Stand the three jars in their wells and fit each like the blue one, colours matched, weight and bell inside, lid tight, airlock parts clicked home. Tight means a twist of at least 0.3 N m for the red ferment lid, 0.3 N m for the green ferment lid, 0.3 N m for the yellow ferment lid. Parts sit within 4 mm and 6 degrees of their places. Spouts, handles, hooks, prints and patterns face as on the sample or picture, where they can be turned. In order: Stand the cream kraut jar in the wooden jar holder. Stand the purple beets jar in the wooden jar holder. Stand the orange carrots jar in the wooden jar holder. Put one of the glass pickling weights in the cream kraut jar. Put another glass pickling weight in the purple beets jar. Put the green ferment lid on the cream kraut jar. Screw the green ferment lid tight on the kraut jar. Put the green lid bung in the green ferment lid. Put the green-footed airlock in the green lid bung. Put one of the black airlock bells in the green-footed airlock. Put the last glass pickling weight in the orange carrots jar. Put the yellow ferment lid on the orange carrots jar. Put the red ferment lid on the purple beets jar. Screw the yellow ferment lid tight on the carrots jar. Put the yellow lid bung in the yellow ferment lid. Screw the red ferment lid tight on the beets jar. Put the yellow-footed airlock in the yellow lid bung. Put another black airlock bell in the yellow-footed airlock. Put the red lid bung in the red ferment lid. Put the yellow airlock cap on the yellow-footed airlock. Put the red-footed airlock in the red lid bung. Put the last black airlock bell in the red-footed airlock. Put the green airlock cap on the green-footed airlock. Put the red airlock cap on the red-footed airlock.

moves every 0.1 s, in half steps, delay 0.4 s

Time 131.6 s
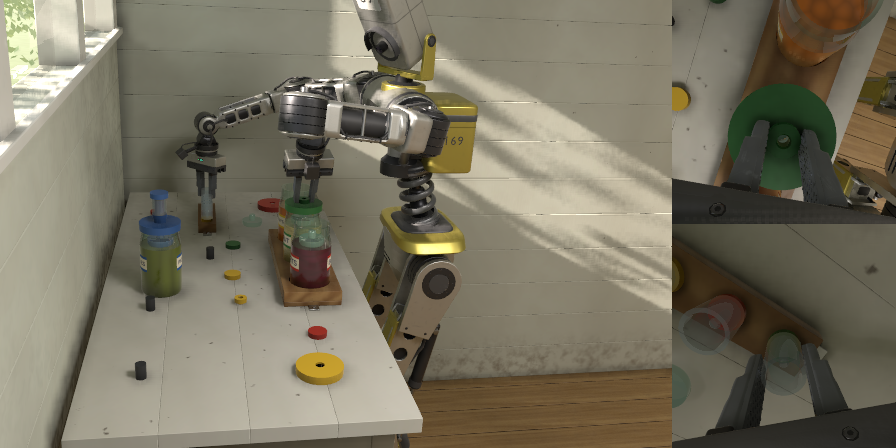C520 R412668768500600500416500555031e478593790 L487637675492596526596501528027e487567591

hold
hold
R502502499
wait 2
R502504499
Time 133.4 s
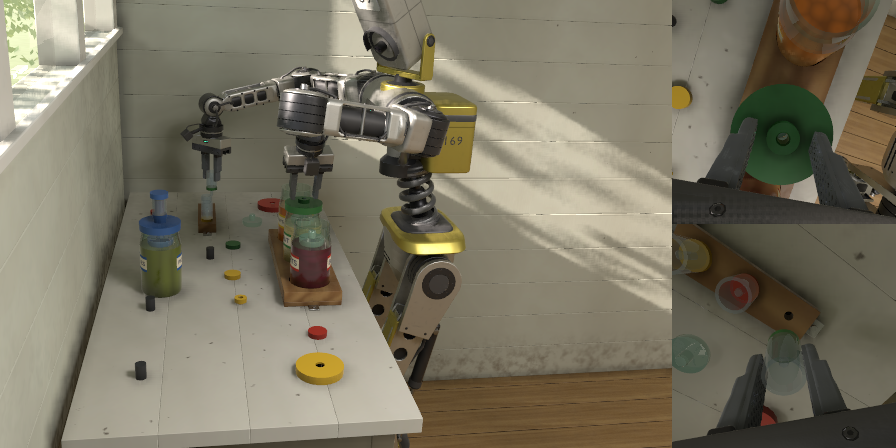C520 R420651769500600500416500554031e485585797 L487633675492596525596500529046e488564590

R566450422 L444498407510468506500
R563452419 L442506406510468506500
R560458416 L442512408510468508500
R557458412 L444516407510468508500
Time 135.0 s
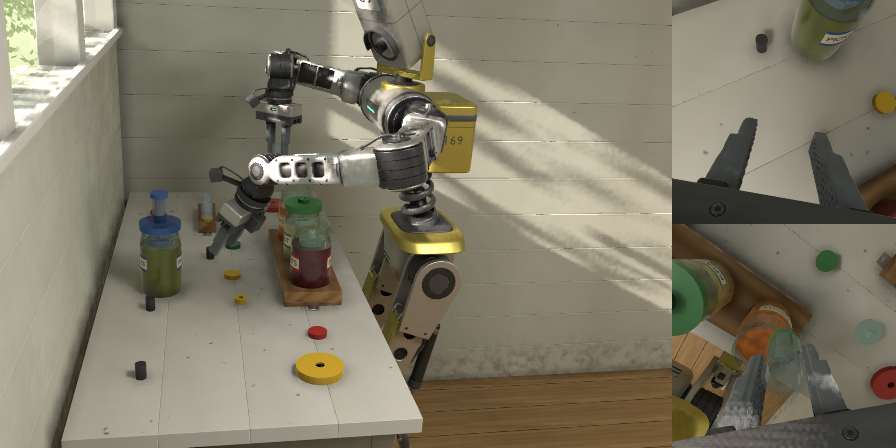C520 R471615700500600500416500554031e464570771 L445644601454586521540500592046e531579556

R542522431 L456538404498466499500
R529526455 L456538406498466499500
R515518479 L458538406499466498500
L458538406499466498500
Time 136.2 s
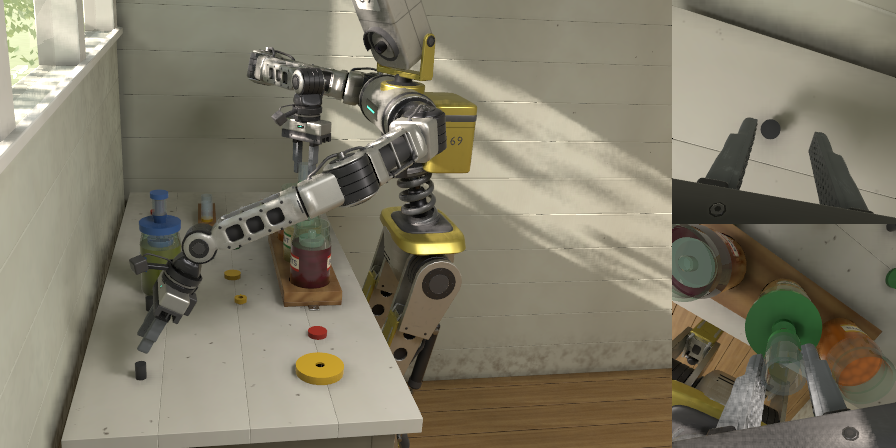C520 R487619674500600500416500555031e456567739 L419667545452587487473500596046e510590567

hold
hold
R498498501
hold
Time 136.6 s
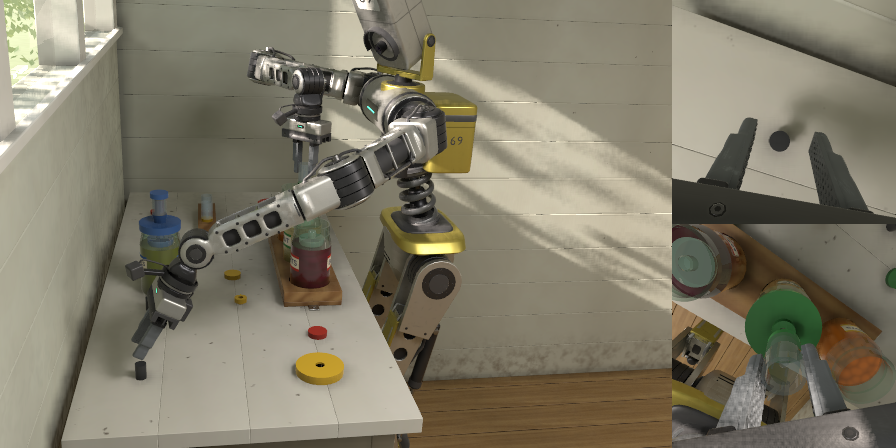C520 R487619674500600500416500555031e456567739 L418668544452587486471500596046e509591567

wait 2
R502512499 L498516501
R504526499 L498532499
R502532499 L498540501
R500532500 L500534500
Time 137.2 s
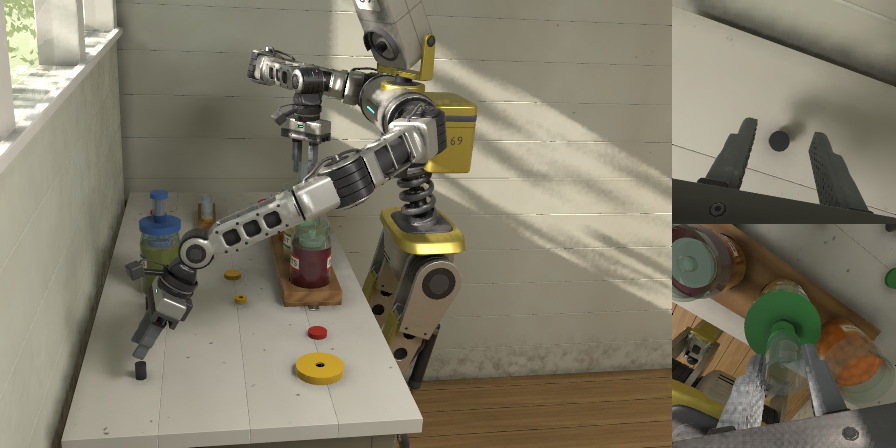C520 R487619674500600500416500555031e456567740 L418668544452587486471500596046e509591567

R500532500 L501522502
R500530500 L499510498
R502526499
R500530500 L500502500
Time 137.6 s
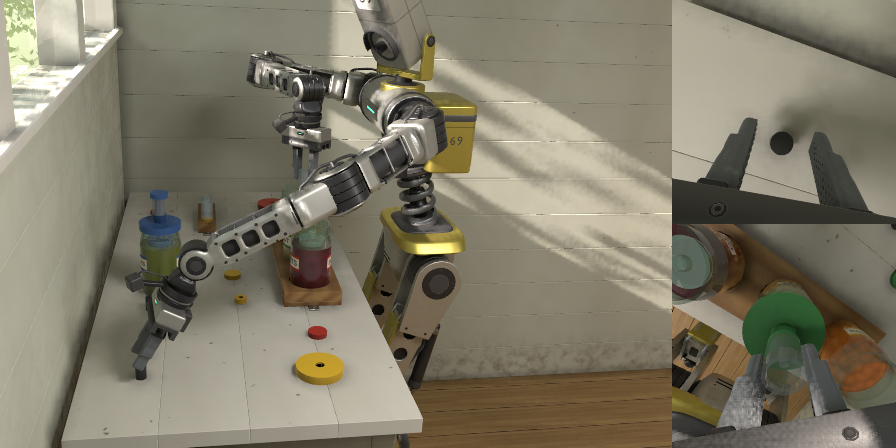C520 R487625674500600500416500555031e456571739 L418675544452587486471500596046e507596570

R500532500
hold
hold
hold
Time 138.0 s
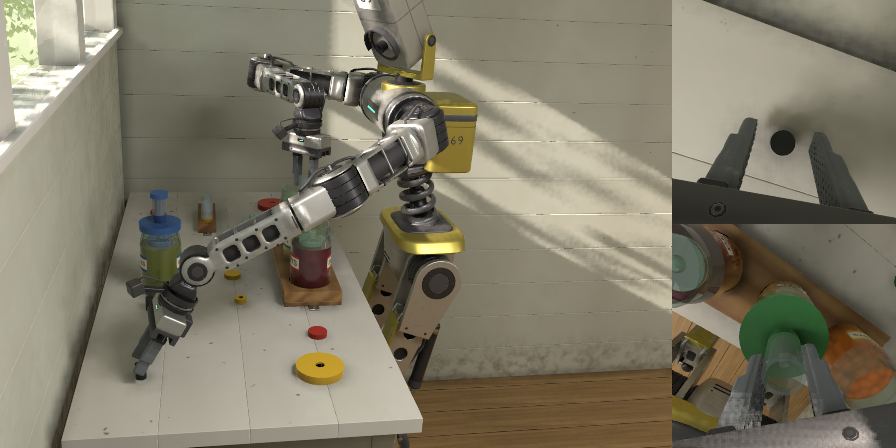C520 R487627674499600500416499555031e456572739 L418676544452586486471500596046e506596571

hold
hold
L497502497
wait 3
R500520500 L498502499500500500469
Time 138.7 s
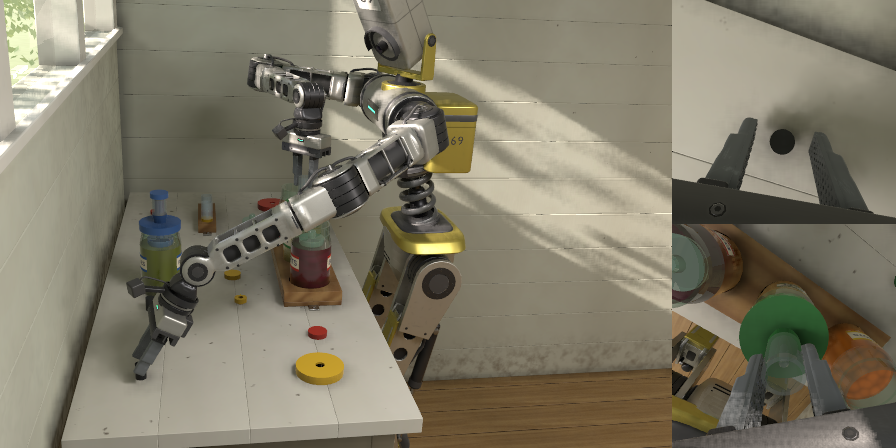C520 R487627674499600500416499555031e456572739 L418676544452586485471500596046e506597571

R500506500 L498504499
R500500500
R500496500
hold
L500500500
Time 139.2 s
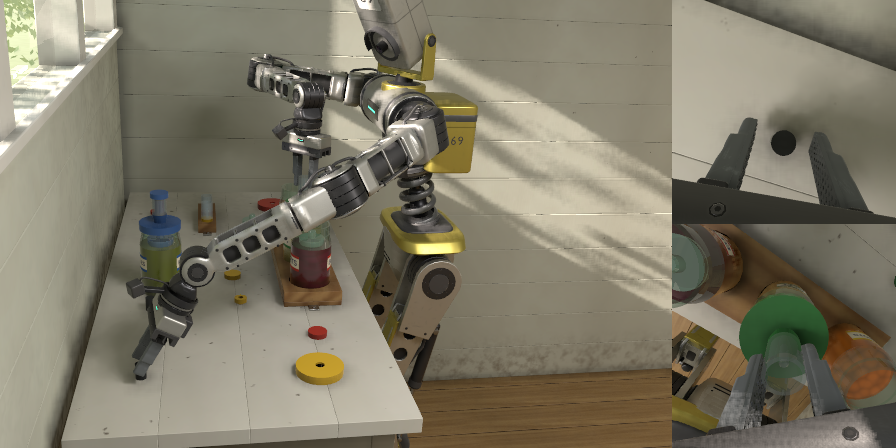C520 R487627674500600500416500555031e456572739 L418676544452586485471500596046e506597571

hold
L500500500500500500495
hold
hold
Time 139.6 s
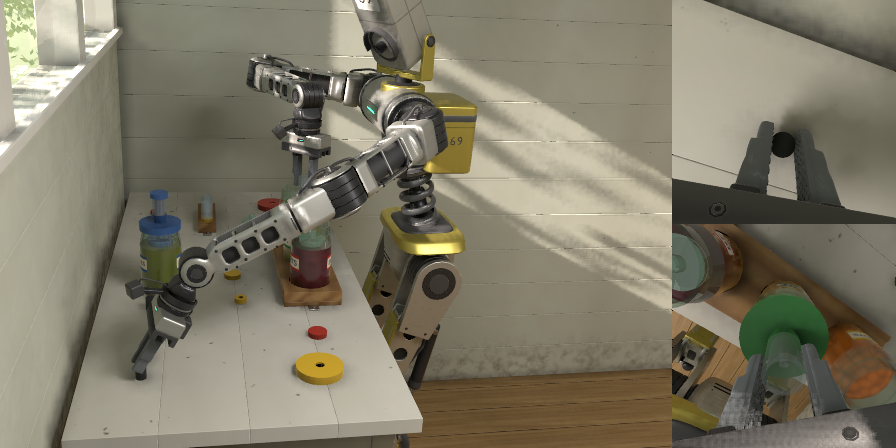C520 R487627674500600500416500555031e456572739 L418676543452586485471500596019e506597571

hold
hold
L502502501
L503500503
L502500501
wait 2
R500496500500500500519 L500488500
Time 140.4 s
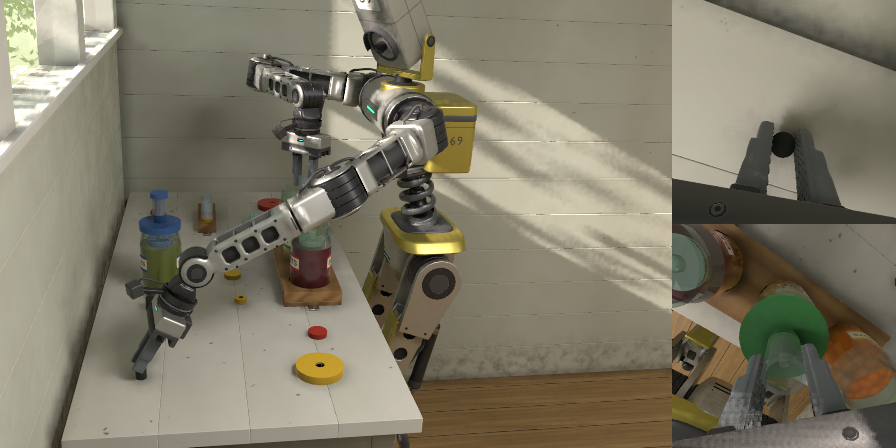C520 R487627674500600500416500555031e456572739 L418676544452586485471500596019e506597570

L501474502500502500500
L503460505500512500500
R500498500 L506454513500524500500
R502484499 L515446527502532499500
R502470499 L523440541502536499500
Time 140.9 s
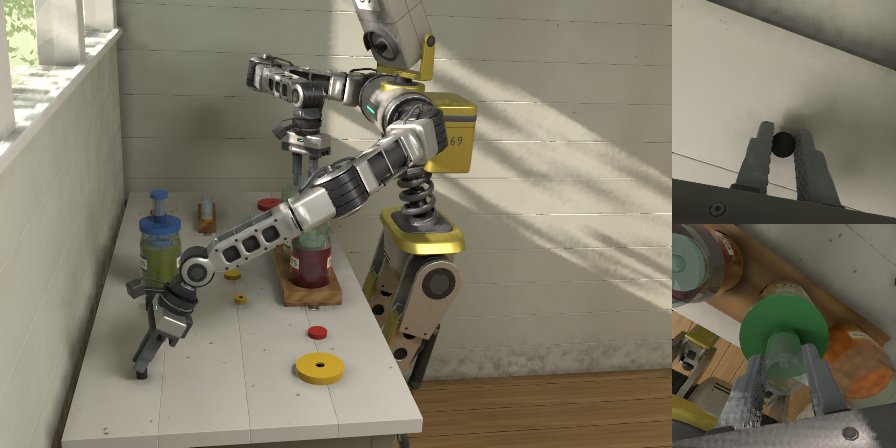C520 R487627674500600500416500555050e456572739 L418675544452586485471500596019e507595569

R500460500 L534436557500538500500
R499460504500498500496 L542438572500540500500
R489468522500492500500 L548442580500540500500
R480478541500482500500 L552444586502538499500
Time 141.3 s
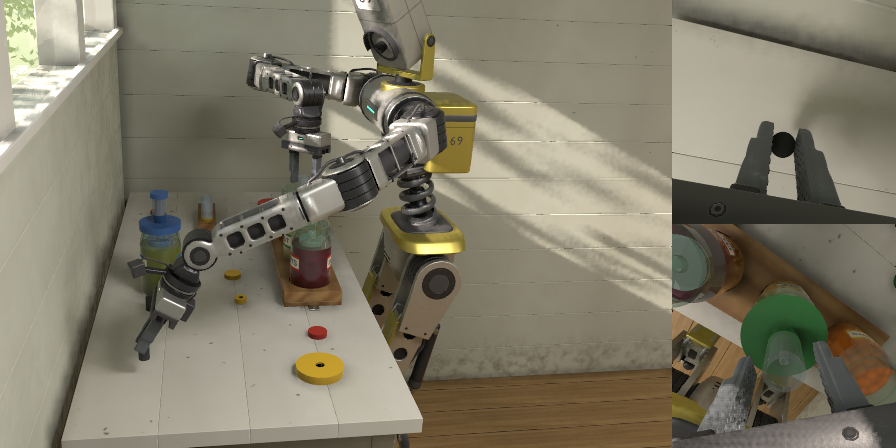C520 R487624674500600500416500555050e456570739 L420664548450587495489500599019e515589563

R470486566500474500500 L553446591501536498500
R463494586502468499500 L554450595499534498500
R459506596506466498500 L552452596500534500500
R459518596506466498500e533522599 L552454596502534499500
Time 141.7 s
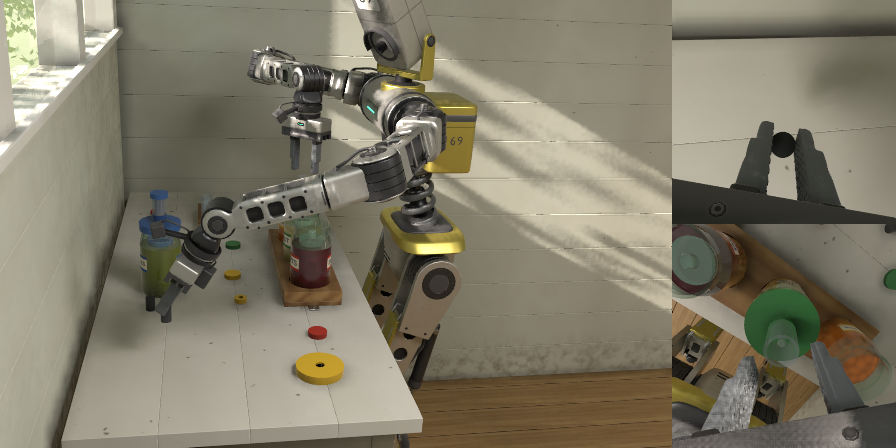C520 R486617677500600500414500551046e457567745 L430651563450586508518501598019e528583557

R458530592504466499500e541526601 L552456596502534499500
R457538588502466499500 L552456596502532499500
R459542586498466501500 L551456598501532498500e506484500
R460546581494466502500 L549456599501532498500
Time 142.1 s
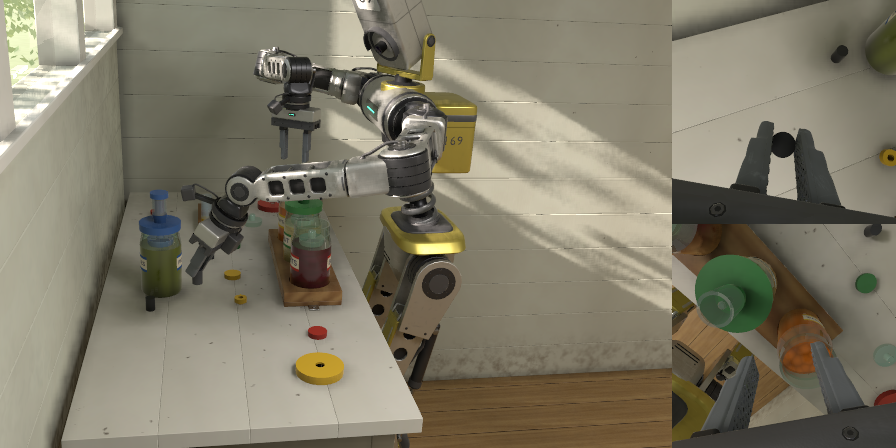C520 R478616695500600502405500530046e461571766 L441640583454586520542501591019e536580555

R459550577492466500500 L549456599500534500500
R459554573490464501500 L549458599500534500500
R461556570487466499500 L549460599500534500500
R462556566487466497500 L549462599501536498500
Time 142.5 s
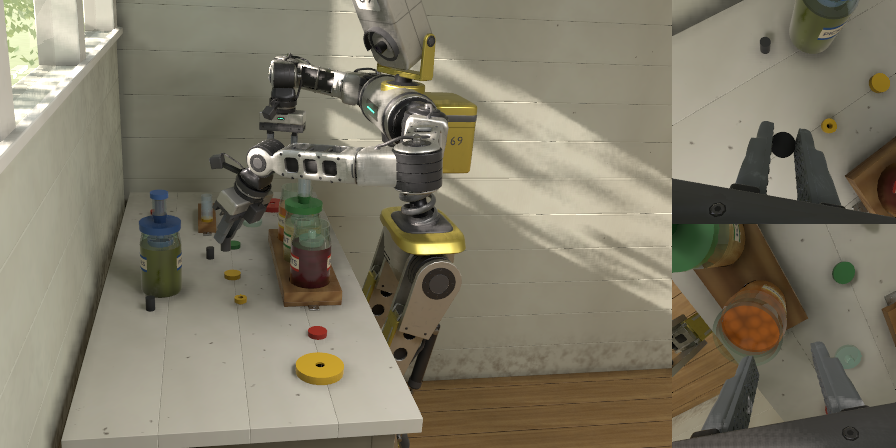C520 R469625714500600501400500506046e474579787 L452631603461587531562500578019e538577555

R465560563487466497500 L548462601501536498500
R466564559485466498500 L548462601502536499500e447474518
R468568558484466496500 L548466601500538500500e438470525
R469574556486468495500 L548470601500540500500e432470531
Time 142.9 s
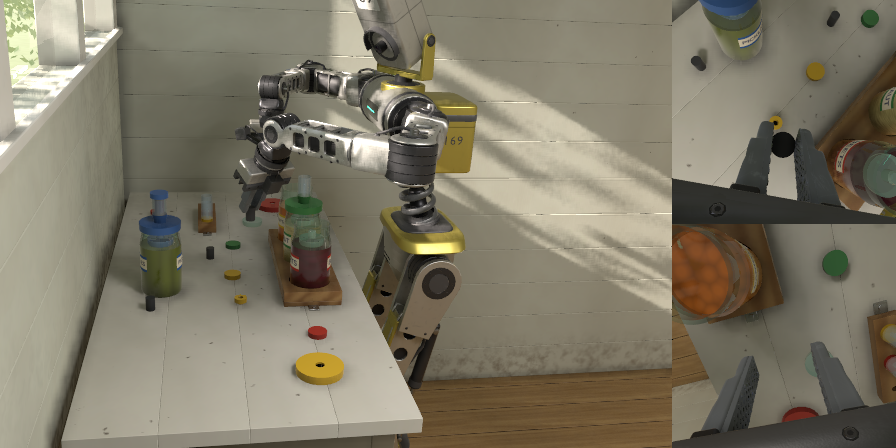C520 R460636729502600493402500481046e489583800 L463622625469587539580501560019e533575556

R472578551488470495500 L547476599502540499500e429474538
R477578545490470494500 L546482595502538499500
R483566536493476498500 L546490593502538499500
R488548524498484499500 L544496588500536500500
